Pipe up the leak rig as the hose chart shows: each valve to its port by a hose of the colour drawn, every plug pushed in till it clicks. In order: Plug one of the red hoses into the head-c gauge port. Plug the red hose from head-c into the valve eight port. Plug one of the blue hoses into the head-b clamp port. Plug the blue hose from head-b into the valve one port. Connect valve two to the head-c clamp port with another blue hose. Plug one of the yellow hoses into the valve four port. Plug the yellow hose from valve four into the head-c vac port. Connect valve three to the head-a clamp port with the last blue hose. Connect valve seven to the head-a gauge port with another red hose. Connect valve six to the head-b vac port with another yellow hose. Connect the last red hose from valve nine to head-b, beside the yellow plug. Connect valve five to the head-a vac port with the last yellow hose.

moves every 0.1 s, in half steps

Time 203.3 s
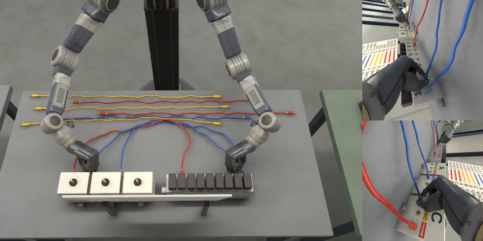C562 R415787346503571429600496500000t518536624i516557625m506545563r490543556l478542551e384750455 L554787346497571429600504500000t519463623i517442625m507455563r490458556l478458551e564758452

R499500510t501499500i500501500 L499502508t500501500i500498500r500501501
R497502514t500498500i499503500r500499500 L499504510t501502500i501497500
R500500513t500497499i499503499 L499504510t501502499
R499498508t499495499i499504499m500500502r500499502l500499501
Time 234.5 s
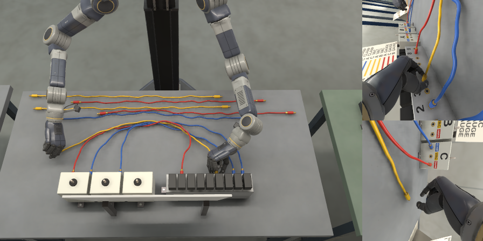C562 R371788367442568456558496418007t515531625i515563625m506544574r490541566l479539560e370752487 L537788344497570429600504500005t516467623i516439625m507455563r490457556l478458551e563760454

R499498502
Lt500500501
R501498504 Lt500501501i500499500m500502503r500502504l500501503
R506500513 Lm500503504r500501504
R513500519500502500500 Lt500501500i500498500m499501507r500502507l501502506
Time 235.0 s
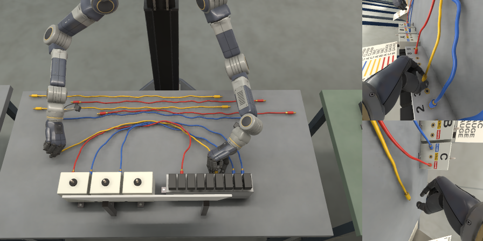C562 R372788369442568456557496418007t515531625i515563625m506544574r490541566l479539560e370753487 L537788344497570429600504500005t516468624i516438625m507458566r490458559l478459554e563760454

R518500516500504500500 Li499499500
R519498513500504500500 Lr500502503l501501503
R513498506500504500500 Lm500499503r500500502l500500502
R505498504 Lm500500502r500500502
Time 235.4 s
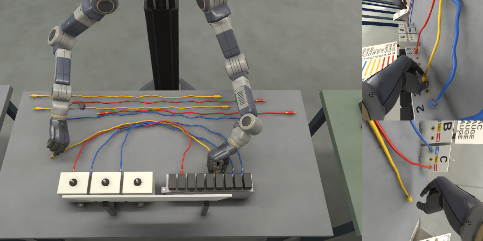C562 R375788371440568458555496417007t515531625i515563625m506544574r490541566l479539560e373756489 L537788345497570429600504500006t516468624i515437625m506457571r490460564l478460558e563760454

Lm500500502
Lt499501501m500500502r500500502l501500501
Lt499499500i500502500r500500501
Re517518499 Lt500494498i501506498m500499499r500500498l501500499
Re540538501 Lt500501500i500499500m500499501r500500501l500501501
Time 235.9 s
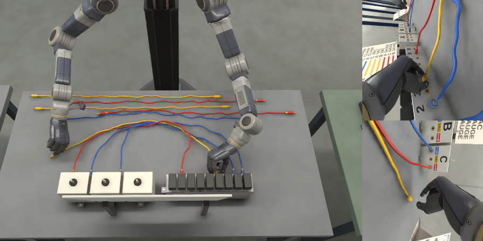C562 R375788371440568458555496417007t515531625i515563625m506544574r490541566l479539560e374758489 L537788345497570429600504500006t515468624i515438625m506457573r490460566l479460559e563760454

Re551546498 Lt500502501r500500501
Re554546497 Lm500500502
Re555542493 Lt500497499i500503499m500500499r500500499l500500499
R502498501e554536491 Lt499501500i500500501m500501500r500500499l500499500
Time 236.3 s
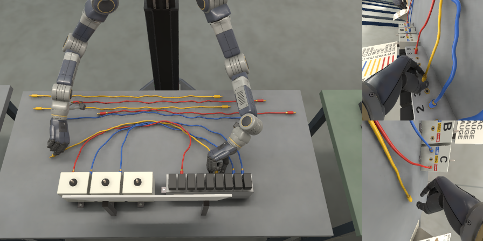C562 R375788371441569458555496417007t515531625i515563625m506544574r490541566l479539560e386768489 L537788345497570429600504500006t516468624i516438625m506456574r490460566l479461560e563760454

Re554532489 Lr501500500
Re552528488 Li500498501m500500501r500500501
Re548524489
R499498502497500501500e546520488
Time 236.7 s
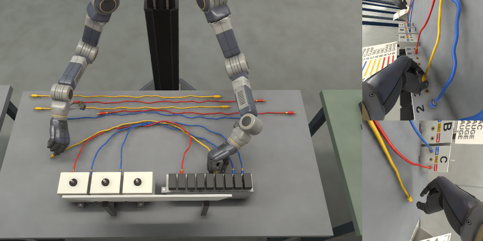C562 R375788371441569458555496417007t515531625i515563625m506544574r490541566l479539560e397774486 L537788345497570429600504500006t515468624i516437626m506457574r490460566l478460560e563760454

Re540514488 Lt500502501
R501498503500500500500
hold
R499498502 Lt499502500
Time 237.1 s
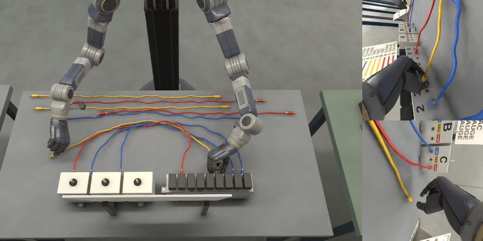C562 R375788371440568457555496417007t515531625i515563625m506544574r490541566l479539560e402776485 L537788345497570429600504500008t516469625i516437626m506456574r490460566l478460560e563760454

hold
Lt498501500
R501502503
R501510503
R503520503500502500500
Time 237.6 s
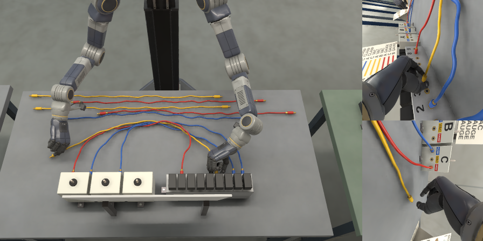C562 R375790371440568458555496417007t515531625i515563625m506544574r490541566l479539560e402776486 L537788345497570429600504500008t515470625i516437626m506456574r490460566l478460560e563760454

R503530503
R503534503
R501532504
R499526502
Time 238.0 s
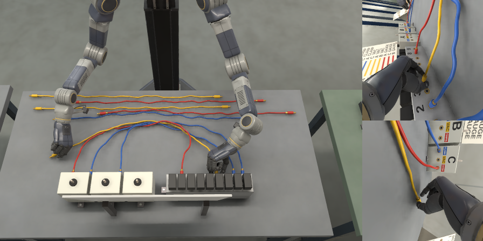C562 R375797371440568458554496416007t515531625i515563625m506544574r490541566l479539560e405777487 L537788345497570429600504500008t515470625i516437626m506456574r490460566l478460560e563760454

R499518502
R501510503
R501508503500502500500
Rt503499500
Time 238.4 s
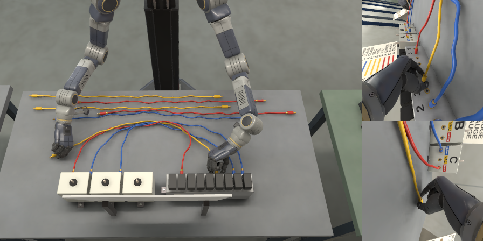C562 R375798371439567458554496416007t513531624i515563625m506544574r490541566l479539560e406777488 L538788345497570429600504500008t515470625i516437626m506456574r490460566l478460560e563760454

hold
R499508502t504499500 Lt498500500
Rt503505500i501496500 Lt498500499
hold
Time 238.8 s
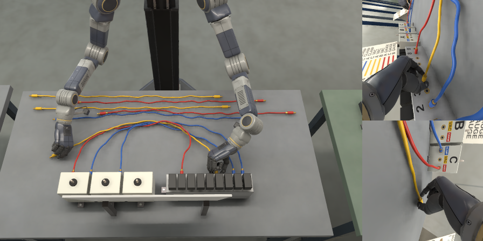C562 R375798371439567458554496416006t513532624i515562626m506544574r490541566l479539560e406777488 L538788345497570429600504500008t515469624i516437626m506456574r490460566l478460560e563760454

Rt502505500i500495500
Rt502505500i501494500
Rt502505500i501494500
Rt502501500i501495499
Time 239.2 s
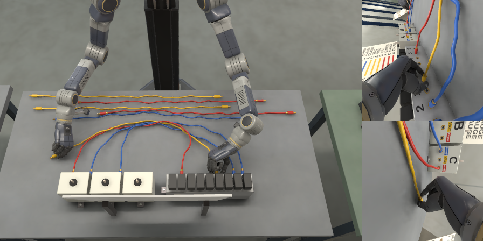C562 R375798371439567457554495416001t513535625i515560627m506544574r490541566l479539560e406777488 L538788345497570429600504500008t514469624i516437626m506456574r490460566l478460560e563760454

Rt502504498i501493497m500500499l500500499
Rt502509497i502489496m500500497r500500497l500500497 Lt499500501
Ri502488496l501500497
Rm500500497r500500497
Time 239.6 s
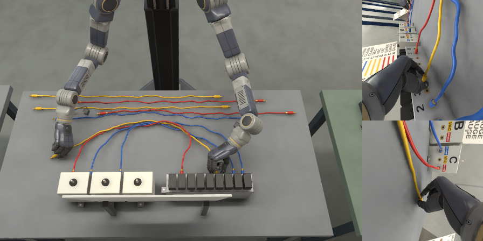C562 R375798371439567457554495416000t514536624i516560626m506544572r490541563l479539557e406777487 L538787345497570429600504500008t515469625i516437626m506456574r490460566l478460560e563760454

R499508504m500500497r500500497l501501497
R500504500502498501500m500500497
R502494494501494503500m500500497r500500497l500500498
R508480484498490506500m500500497r500500497l500500498 Lt500501500
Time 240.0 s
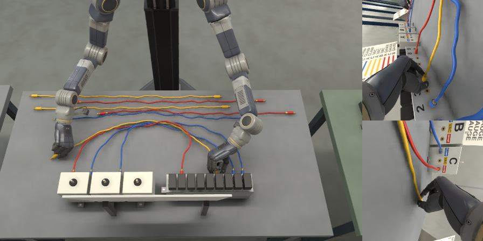C562 R376798370440567457555496417001t514536624i516558626m506544569r490541560l479540555e405777487 L538787345497570429600504500008t515469625i516437626m506456574r490460566l478460560e563760454

R518464472493486508500t501506498i501493498m500500497l500500498
R532458466490478511500t501504499i501496499m500500497r499501498l500501499
R536458468489470513500m500500499r499502500l500501500
R532466475491468509500t501506498m500500501r500501501l500501501 Lt499500500
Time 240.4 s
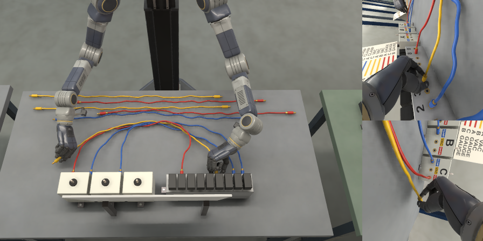C562 R382788362444558441571496429002t515535625i516558626m507544566r490542558l479540553e401775484 L537787345497570429600504500008t515469625i516437626m506456574r490460566l478460560e563760454

R523472480491466508500t500507498i500494498
R522476484492464506500t500508498i500493498
R523478489492464504500i501492498m500500499r500500499l500500499
R526482492495466503500t501509497i501491497m500500498r499501498 Lt498500500
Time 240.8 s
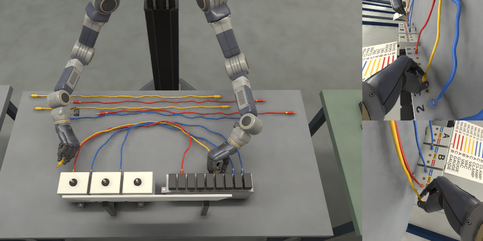C562 R388784358459552425587496450001t514535624i516558626m507544566r490542559l478541553e393771483 L537787345497570429600504500008t515470625i516437626m506456574r490460566l478460560e563760454

R530486493497466501500t501510497m500500497l500501498
R533492496497464501500t501509497i501492497r500501498
R539494498498462499500t501508498i501493498
R546496501500464500500t501505499i501496499r500500501
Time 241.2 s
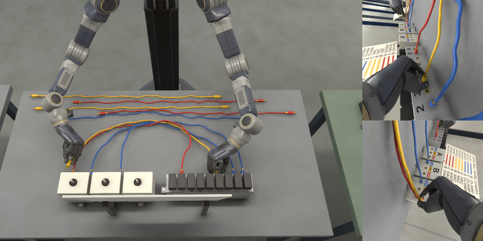C562 R397782357480551416597496475001t514535624i516558626m507544564r490543557l478542552e388767480 L537788345497570429600504500008t515470625i516437626m506456574r490460566l478460560e563760454

R551502500503466499500m500500502l501499502
R546510496507472498500m500500503r500499502 Lt498500499
R535518491513480500500r500499502
R522520486515488499500
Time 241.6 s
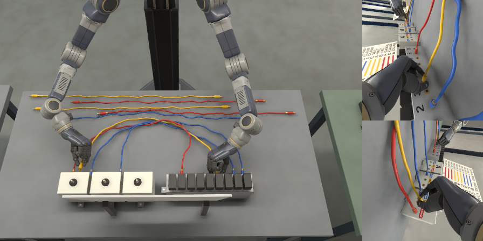C562 R405785355495555417600497492001t514535625i516559626m507544566r490542559l479541553e386764473 L537788345497570429600504500008t515470624i516437626m506456574r490460566l478460560e563760454

R511518487513494498500
R506512489509498499500
R502506494506500500500m500500501r500500501l500500501 Lt498499500
hold
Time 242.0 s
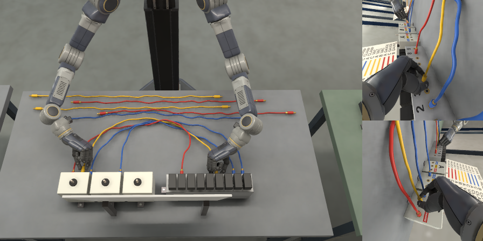C562 R407788353498562422600497494001t514535625i516559626m507544567r490541560l479541554e386760468 L537788345497570429600504500008t515470624i516437626m506456574r490460566l478460560e563760454

hold
R501500503
Lt499500501
Rt500507498i500494498
R499498497m500500499r500500499l500500499
R497498495i501493498
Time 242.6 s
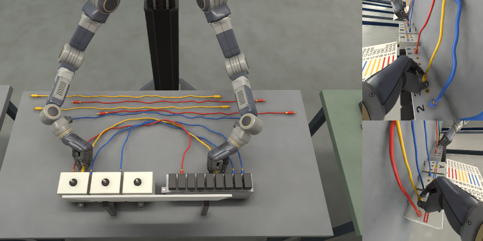C562 R407788352498562422600497494001t514535624i516559626m507544567r490542560l478541554e385760467 L537787345497570429600504500007t515469625i516437626m506456574r490460566l478460560e563760454

R498498493502500501500m500500498r500500498
R498498493
R499498489502500501500
R501496490504498499500
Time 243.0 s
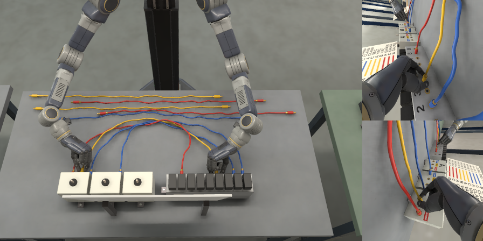C562 R406788351498563422600497494001t514535624i516558626m507544566r490541559l478541554e385759465 L537787345497570429600504500007t515469625i516437626m506456574r490460566l478460560e563760454

R501494492509498499500
R498492493511500499500 Lt498500499
R501492492510500501500t501508498r500501499l501500499
R501492492508502501500t501509497i501491497m500500499
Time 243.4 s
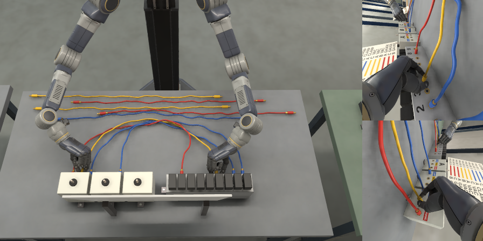C562 R407787349499569427600497495000t514536624i516558626m507544566r490542558l478541553e384755460 L537788345497570429600504500007t515469624i516437626m506456574r490460566l478460560e563760454

R500496494t501510497i502490497m500500498r500501498l500501498
R501500498502500501500t500503499i500496499
R500500500t501501500i500497499 Lt498501500
Rm500500501r500500501l501500501
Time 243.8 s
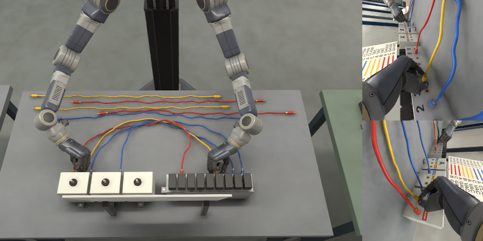C562 R407787348498570429600497494000t515541623i517553625m507544564r490543557l478541551e384753459 L537788345497570429600504500007t515469624i516437626m506456574r490460566l478460560e563760454

Rt500500501i499503501m499499511r500498510l501498508
Rt500501501
Rt500490501i499509501
Rt501488501i499509500
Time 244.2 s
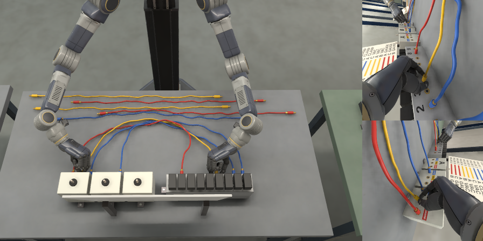C562 R406787347498570429600497494000t515539624i516557625m506543574r490540566l479539559e384753459 L537788345497570429600504500008t515469624i516437626m506456574r490460566l478460560e563760454

Ri499507500
Rt500496500i499503500 Lt499501501
hold
Rt500501500
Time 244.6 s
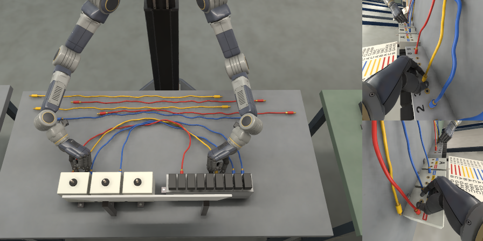C562 R406787347498570429600497494008t515530624i515563625m506544575r490541566l479539559e384753459 L537787345497570429600504500008t515469625i516437626m506456574r490460566l478460560e563760454

Rt500501500
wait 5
Lt498501500
hold
hold
R502490507t500502500i500499500e491494501
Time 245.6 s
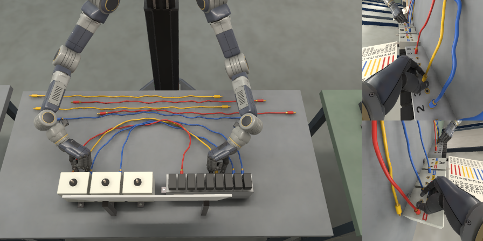C562 R406787347498570429600497494007t515531625i515563625m506544575r490541566l479539559e384753459 L537787345497570429600504500007t515469625i516437626m506456574r490460566l478460560e563760454

R502482513t500507498i501494498m500500498r500500498l500500499
R503472528501508498500t500503499i500498499m500500499r500500499l500499500
R508470545503516499500t501507498i501494498m500500498r500500498l500500499
R511482554504524499500t501509497i501492497m500500497r500500497l500500497
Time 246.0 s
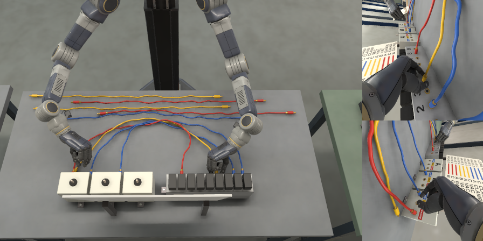C562 R407781355493571430599497486000t516537623i516557624m506544573r490541565l479539559e381755465 L537788345497570429600504500007t515469625i516437626m506456574r490460566l478460560e563760454

R515498558507530498500t501511497i502490497l501500497 Lt499502500
R517506556508532496500m500500497r500500497l501501497 Lt499502499
R518508554508532496500t499491503i499508503m500500503r500500503l500500503
R516516554507532498500i498508503m500500502r500500502l500500503
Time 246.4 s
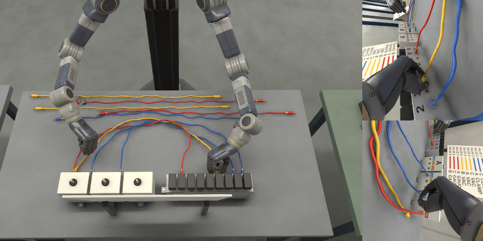C562 R410783365480575436594496466000t516541622i517554623m506544571r490540562l479540556e383763478 L537788345497570429600504500008t515470624i516437626m506456574r490460566l478460560e563760454

R513526549505528497500m500500502
R506540534503518497500m500500502r500500502l500500501e528528537 Lt499502500i500501499
R497552520503508499500 Lt500497499i500506498m500500499r500500499l501500499
R488554511m500500501 Lt501492498i501510497m500500497r500500497l501500497
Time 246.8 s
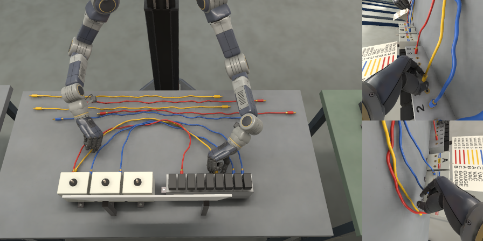C562 R411793373472577442588496452004t515533625i515561625m506543574r490540566l479539559e389770487 L537788345497570429600504500006t515469623i516440624m506456574r490460566l479460559e563760454

R485544506 Lt502486497i502513496
R489530503 Lt502484496i503516494m500500497r500500497l500500497
R497518503 Lt500493498i501508497m500500497r500500497l500500498
R499510504 Lt500495499i501507498m500500497r500500497l501500498
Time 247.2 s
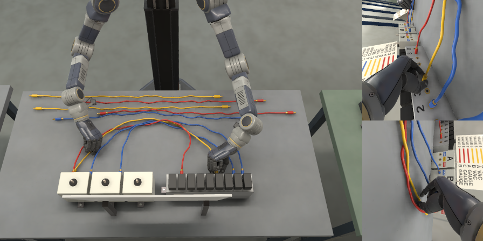C562 R409798373472576442588496452004t513533624i515561625m506544574r490540566l479539559e391771489 L537788345497570429600504500001t515465623i516442624m507456570r490460562l479460556e563760454

Lt500498500i500505499m500500497r500500497l501499498
Rt503499500 Lt501499500i501503499m500500497r500500497l500499498
Lt500501500i500502499m500500497r500499498l500500498
R499508502502500501500t503503500i501495500 Lt500502500i500501500l500500499
Rt502504500 Lt500502500i499500500m500500501r500499501l500500501
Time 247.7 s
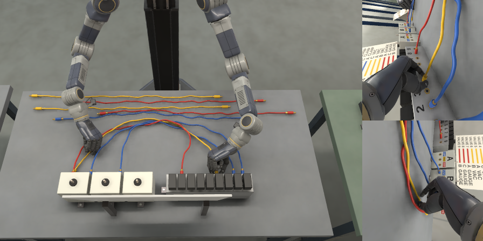C562 R409798373472576441588495452004t513533624i515561626m506544574r490540566l479539559e392771489 L537788345497570429600504500003t515467623i516441624m507456566r490460559l479460553e563760453

Ri501494500 Lt500502500m500500503r500499502l500500502
Rt501504500i501492499 Lt500502501i499496501m500502505r500501504l501502504
Rt501504500i501492499 Lt500501501m500502505r500502504
R499500502500500500500i501491499 Li499497501l500501503
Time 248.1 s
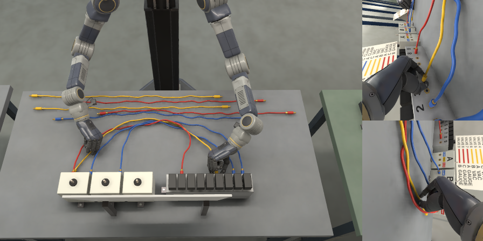C562 R409798373472576441588495452000t514538624i516558627m506544574r490540566l479539559e392771489 L538788345497570429600504500007t515469624i515437626m507458571r490460563l479461557e563760454

Rt501504500i502491498 Li500499500r500500502l500500502
Ri501492498 Lm500499501
Rt500505500i501492498 Lr500499501l500500501
Rt501503500i501495499 Lm499499501r500499501
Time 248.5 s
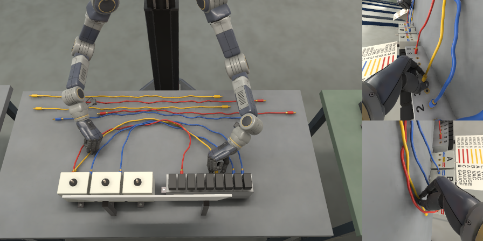C562 R409797374472576441588495452000t514539625i516555627m506544574r490540566l479539559e392772489 L538788345497570429600504500008t515470624i515436626m507458572r491460565l479461559e563760454

Rt501508498i502489497m500500499r500500499l500500499 Li500501500m499499501r500499501
Rt502513496i503484495m500500497r500500497l500500497 Lm500499501
Rt502515494i503482493l501500497 Lm500499501
Rm500500497r500500497
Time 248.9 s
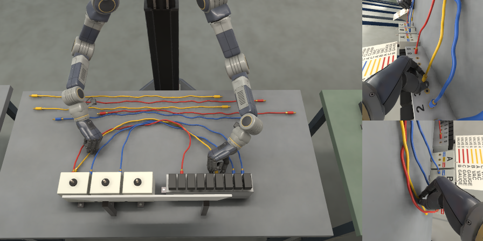C562 R409797373472576441588495452000t515540625i517554626m506544572r490540564l479539557e392772489 L537788345497570429600504500008t515470624i515437626m506457574r491460566l479461559e563760454

Rm500500497r500500497l501501498
Rm500500497l500500498 Lt499499500
Rm500500497r500500497l500500498
Rm500500497r500500497l500500498
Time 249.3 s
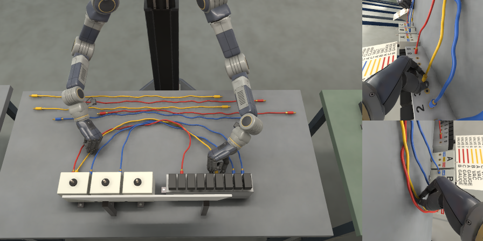C562 R409797374472576441588495452000t515540625i516554626m506544568r491540561l479540555e392772489 L537788345497570429600504500008t515469625i515437626m506456574r491460566l479461559e563760454

R498506499m500500497l500501498
R497510501502500501500m500500497r499501497l500501498
R502510507m500500497l500501498 L499490504
R508508515m500501498 L497480508
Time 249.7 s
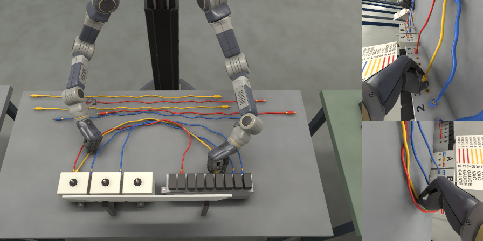C562 R409798374472576441588496452000t514540625i516554626m506544564r490541557l479541552e392772489 L537787345497570429600504500007t515469624i515437626m506456574r491460566l479461559e563760454

R518500534504496499500m500501498r500501499l500501499 L491460516
R530490550504492499500 L482438523
R530476554502490501500r500502499 L465432522
R527462553500490500500t501511496i502486495 L450442517
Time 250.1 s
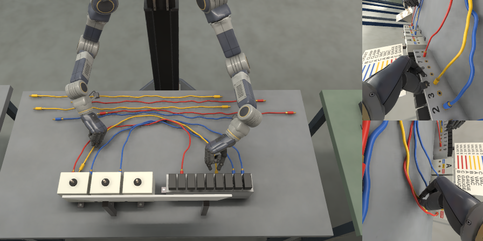C562 R414795382474576441590496456000t515540625i516554626m506545563r490542556l478542551e397775495 L533776348497570429600504500007t515469624i515437626m506456574r491460566l479461559e564760455

R522456549500492500500t501509497i502488496 L434462509498500499500
R515454543t501511497i502487496 L423480504
R505446529502502501500t502512496i503485495 L420494501
R495438515503510499500t502514495i503484494e470488488 L420500501
